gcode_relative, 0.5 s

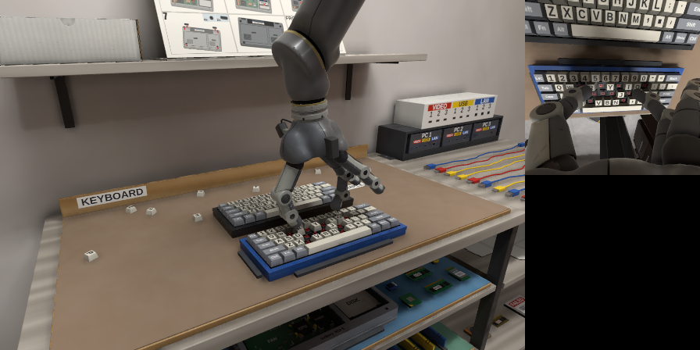R 496 -145 75, -4 -12 -99, -38 -92 12, 70, tips 0 -48 175, 30 123 159, 0 45 177, -30 125 156. Base. Camera 203 349 352, 61 -71 -35, -76 -65 -2

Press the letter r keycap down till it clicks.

G91 G1 X-3.5 Y-8.3 Z-12.6 A-0.4 B0.4 C0.0 S69.4
